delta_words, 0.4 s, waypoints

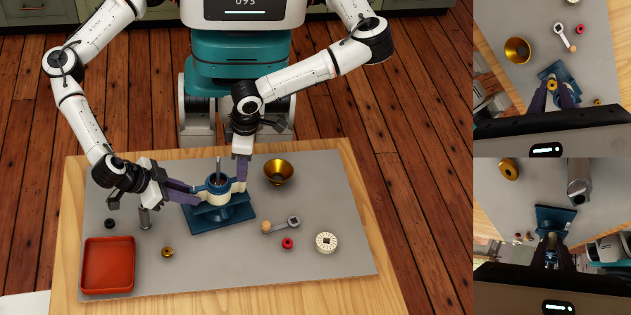R -75 1149 875, 70 66 26, -34 0 94, 22. L 49 1102 919, 0 100 0, -11 0 -99, 26. Base. Camera 1254, 2 75 66, 100 -3 0

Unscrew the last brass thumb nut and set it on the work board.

R up 1 tipaway 0 close 22 L up 4 ccw 5 close 26 B500500501
